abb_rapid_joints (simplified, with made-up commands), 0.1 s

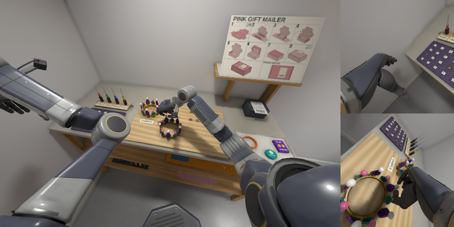R joints 28 53 -52 81 52 -76 -31, 587 -107 79, 15 -10 -98, 54 84 0, 9, tips 18 29 107, 18 63 107, 7 43 69, -10 41 61, -22 40 55. L joints -17 83 50 86 -70 -92 -10, 535 404 279, 0 0 -100, -64 -77 0, 96, tips 15 12 123, 21 -106 124, 4 -106 125, -13 -107 122, -28 -104 102. Torso joints 577. Base. Camera 114 -19 590, 68 -16 -71, -23 -97 0
T_ROB_R: MoveAbsJ [28.3,52.6,-51.5,81.5,51.6,-76.4,-30.5], v10, fine, tool0;
T_ROB_R: g_MoveTo 8.8;
T_ROB_R: Set_thumb [17.5,29.2,106.9];
T_ROB_R: Set_index [17.9,62.5,107.2];
T_ROB_R: Set_middle [6.8,43.4,69.1];
T_ROB_R: Set_ring [-10.3,40.8,60.9];
T_ROB_R: Set_little [-21.7,40.4,55.1];
T_ROB_L: MoveAbsJ [-16.6,82.9,50.5,86.4,-70.3,-92.0,-10.3], v10, fine, tool0;
T_ROB_L: g_MoveTo 96.0;
T_ROB_L: Set_thumb [15.1,12.0,123.1];
T_ROB_L: Set_index [21.1,-105.7,124.2];
T_ROB_L: Set_middle [4.0,-106.2,125.3];
T_ROB_L: Set_ring [-12.5,-106.9,121.5];
T_ROB_L: Set_little [-28.1,-104.4,102.2];
Set_torso [577.0];
Set_base [0.0,0.0,0.0];

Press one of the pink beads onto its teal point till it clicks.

T_ROB_R: MoveAbsJ [28.0,53.8,-50.8,81.9,52.2,-77.7,-29.8], v60, fine, tool0;
T_ROB_R: g_MoveTo 10.3;
T_ROB_R: Set_thumb [17.5,28.9,107.0];
T_ROB_R: Set_index [17.2,63.9,107.2];
T_ROB_R: Set_middle [6.8,43.4,72.6];
T_ROB_R: Set_ring [-10.3,40.4,63.4];
T_ROB_R: Set_little [-21.2,39.9,57.5];
